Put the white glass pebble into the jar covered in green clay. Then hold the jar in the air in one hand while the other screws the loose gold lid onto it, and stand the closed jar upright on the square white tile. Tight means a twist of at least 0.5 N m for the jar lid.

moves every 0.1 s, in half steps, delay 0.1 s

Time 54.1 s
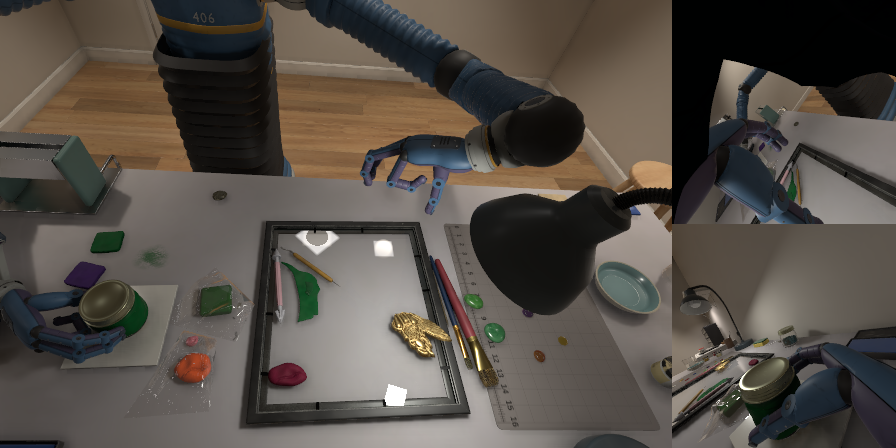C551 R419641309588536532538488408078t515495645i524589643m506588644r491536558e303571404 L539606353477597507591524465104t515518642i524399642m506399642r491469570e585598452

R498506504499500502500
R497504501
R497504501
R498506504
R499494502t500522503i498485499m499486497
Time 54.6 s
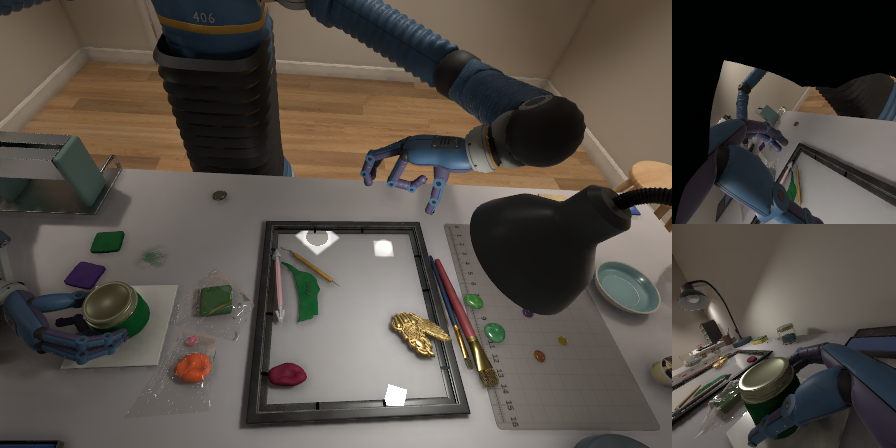C551 R419643309587538532539488409078t515495645i524589643m506588643r491536558e303571404 L539606353477597507591524465104t515518642i524399642m506399642r491469570e585598452

hold
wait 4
Rt500511502i499492500m500493499
Rt501500500i500500501m500499500
Rt500499500i500501500m500501500
Rt500499498
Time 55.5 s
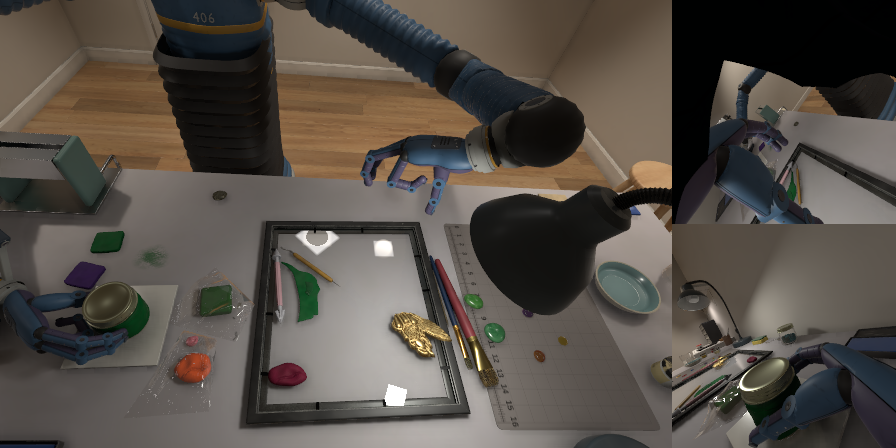C551 R419643309587538532539488408081t514494645i523591644m506589644r491536558e303571404 L539606353477597507591524465104t515518642i524399642m506399642r491469570e585598452

Rt500500498i500501500m500501500
Rt500500498i500501500m500501500
Rt500496499i500504500m500504500r500500501
Rt501491499i500509499m500511499r500498506
Rt502490498m500512498r500496508
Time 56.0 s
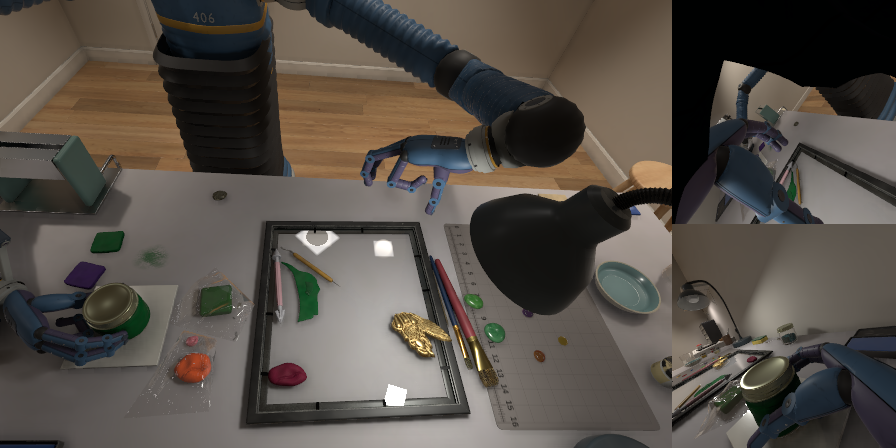C551 R419643309587538532539488408092t514487642i523595643m506594644r491536559e303571404 L539606353477597507591524465104t515518642i524399642m506399642r491469570e585598452

Rt501494499i500504499m500505499r500497508
Rr500498506
Ri500499500m500498500
Rt500502500r500500502
hold
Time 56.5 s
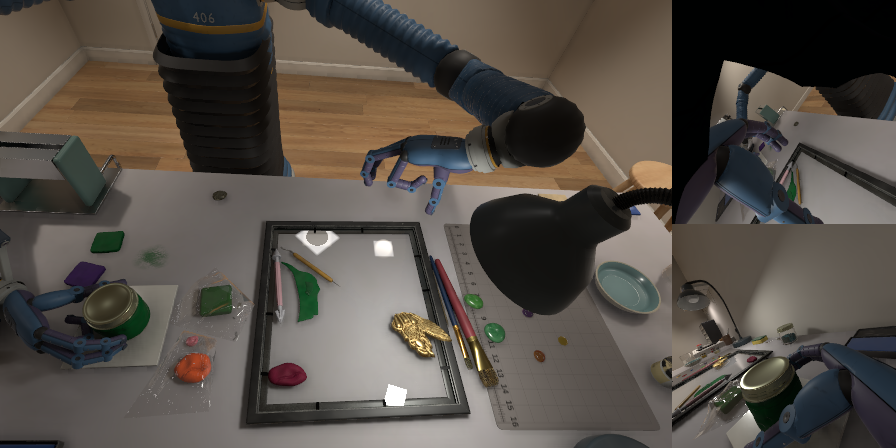C551 R419643309587538532539488408106t515480641i523601642m506602642r491531569e303571404 L539606353477597507591524465104t515518642i524399642m506399642r491469570e585598452

Rr500500501
hold
R495494502t500496500i500504500m500503500
R489490499501502498500m500504500
R479480497502502496500
R470468494501502494500
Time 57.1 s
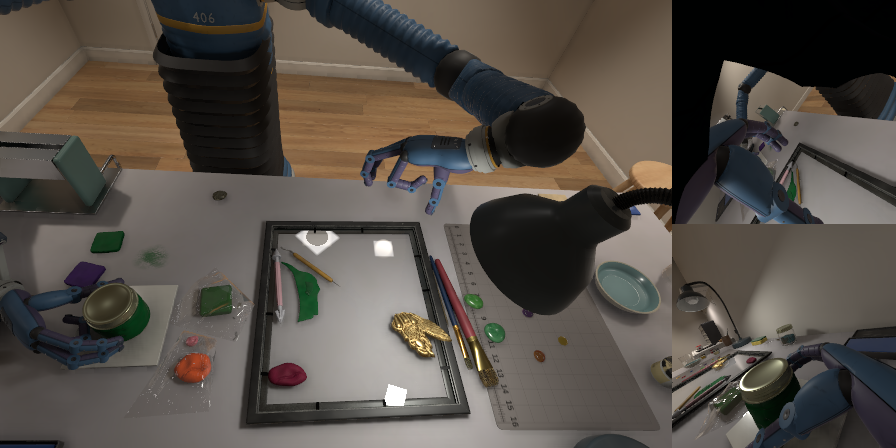C551 R419642309587537531538488408110t515478641i523604642m506604642r491531570e303570404 L539606353477597507591524465104t515518642i524399642m506399642r491469570e585598452

R464450491
R467434491502502496500
R474420494
R478414496
R482422496
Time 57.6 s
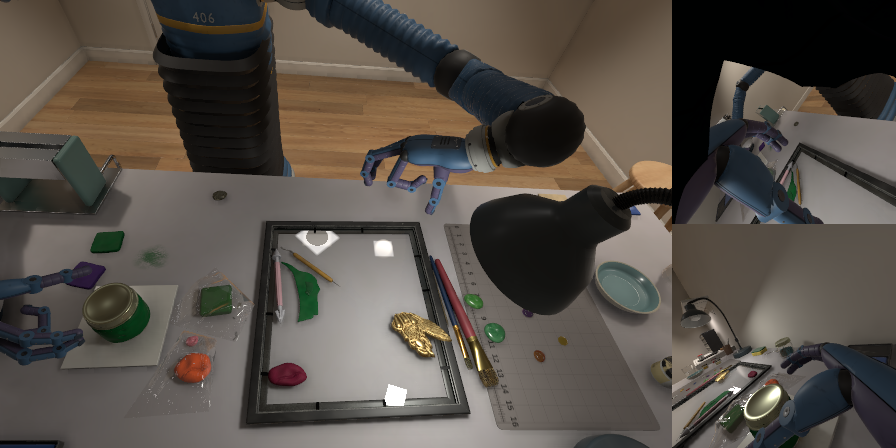C551 R411626306589534530536488407111t515478640i523605642m506605642r491531570e298563407 L539606353477597507591524465104t515518642i524399642m506399642r491469570e585598452

R488444497
R493470501
hold
R499494502
R499496502
